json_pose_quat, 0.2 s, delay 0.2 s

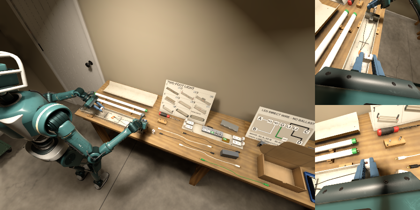R 423 -557 78, 76 -1 -65, 0 -100 1, 13. L 366 -196 134, 5 -75 -66, -100 -7 1, 25. Base. Camera -158 -888 1050, 61 23 -76, 37 -93 1
{"right": {"position": [0.423, -0.557, 0.078], "rotation": [0.006, 0.909, 0.001, 0.418], "gripper": 0.013}, "left": {"position": [0.366, -0.196, 0.134], "rotation": [0.283, 0.668, -0.620, 0.297], "gripper": 0.025}, "base": [0.000, 0.000, 0.000]}

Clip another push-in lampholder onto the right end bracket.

{"right": {"position": [0.423, -0.557, 0.061], "rotation": [0.004, 0.911, 0.001, 0.413], "gripper": 0.000}, "left": {"position": [0.367, -0.197, 0.134], "gripper": 0.000}}
